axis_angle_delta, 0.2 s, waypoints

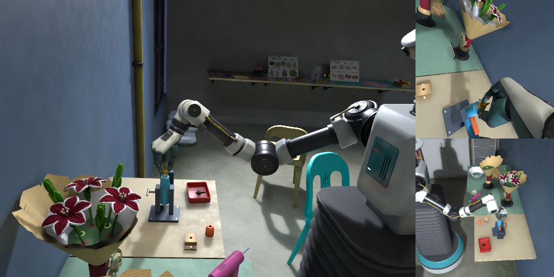R 628 -295 196, 0 0 -100, 82 58 0, 4, tips 15 34 124, 16 62 125, 7 44 68, -10 40 60, -21 40 54. Base. Camera 602 582 697, -12 -91 -39, -99 10 7

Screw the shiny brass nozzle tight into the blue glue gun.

position: 0.0 0.0 0.0; rotation: 0.00 0.00 -1.00 31.9; gripper: 0.0; thumb: 0.2 1.5 -0.5; index: 0.2 -1.7 -0.6; middle: 0.0 0.0 -0.3; ring: 0.0 0.1 -0.3; little: 0.0 0.0 -0.1
base: 0.0 0.0 0.0
